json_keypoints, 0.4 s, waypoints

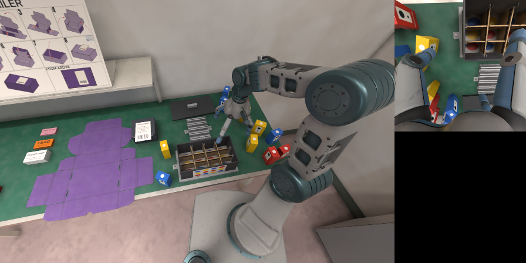R 469 62 151, 0 0 -100, 48 88 0, 144, tips 0 -81 158, 124 0 139, 0 82 158, -124 0 138. Base. Head 6 56. Camera 10 171 743, 56 6 -83, 11 -99 0
{"arm": {"points": [469.3, 62.2, 270.9, 429.5, -10.1, 151.2, 508.5, 133.8, 150.6], "thumb": [0.0, -81.2, 157.7], "index": [123.6, 0.0, 138.5], "middle": [0.0, 81.9, 158.1], "ring": [-123.7, 0.0, 137.7]}, "base": [0.0, 0.0, 0.000], "head": [0.113, 0.976]}

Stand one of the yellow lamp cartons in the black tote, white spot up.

{"arm": {"points": [555.1, 14.5, 267.8, 524.4, -41.8, 148.0, 585.9, 70.2, 147.7], "thumb": [0.0, -60.6, 157.2], "index": [124.0, 0.0, 138.1], "middle": [0.0, 63.8, 157.6], "ring": [-123.2, 0.0, 138.2]}, "head": [0.110, 0.974]}
